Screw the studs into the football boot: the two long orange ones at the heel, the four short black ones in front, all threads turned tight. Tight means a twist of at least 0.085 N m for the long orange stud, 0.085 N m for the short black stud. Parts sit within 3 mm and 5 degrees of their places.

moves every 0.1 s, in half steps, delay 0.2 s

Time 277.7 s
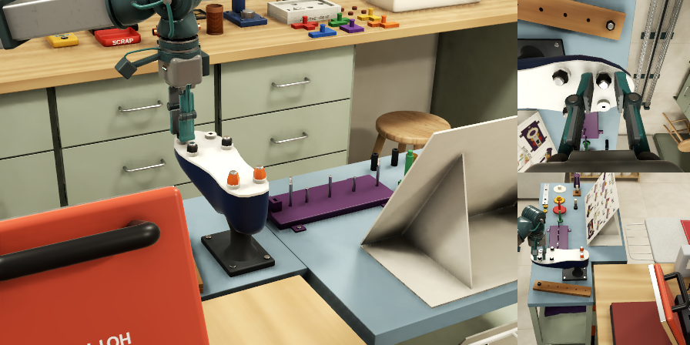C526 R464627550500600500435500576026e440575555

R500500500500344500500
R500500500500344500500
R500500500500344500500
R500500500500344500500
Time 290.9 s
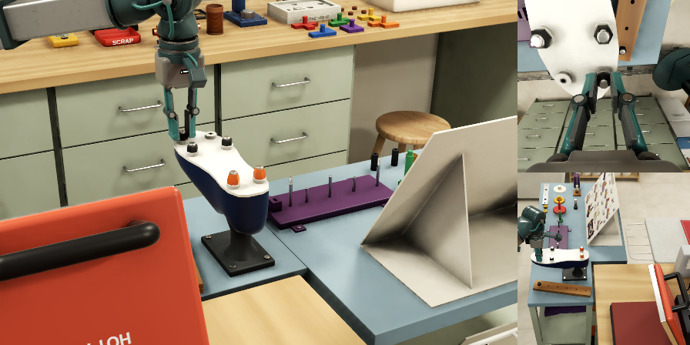C526 R464627550500600500403500474015e440575555

R500500498500654500500
R500500498500656500500
R500500498498656500500
R500500500498656500500
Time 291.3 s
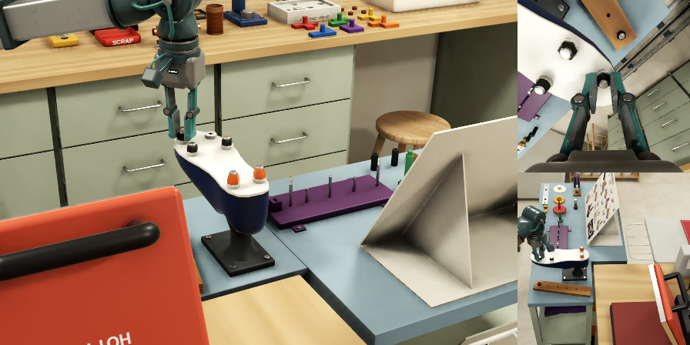C526 R464627550500600500415500553015e440575555

R500500500498648500500
R500500500500610500500
hold
R498500500500528500500
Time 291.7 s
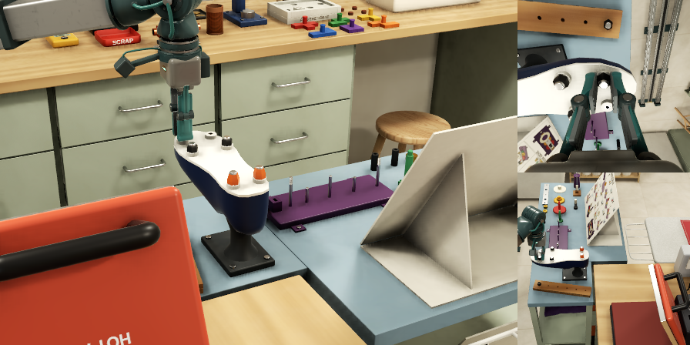C526 R464627550500600500480500598015e440575555

hold
hold
hold
R500500500500500500510
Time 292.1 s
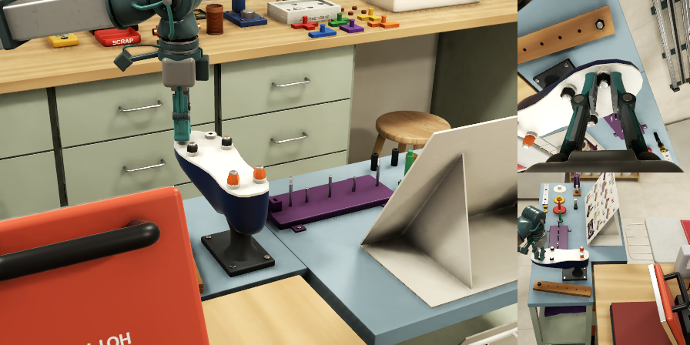C526 R464627550500600500499500600015e440575555

hold
hold
hold
R500500500500494500500
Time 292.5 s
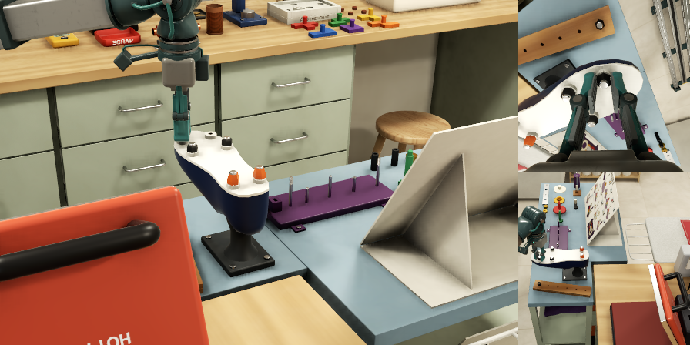C526 R464627550500600500499500600025e440575555

R500500500500472500500
R500500500500442500500
R500500500500406500500
R500500500500376500500
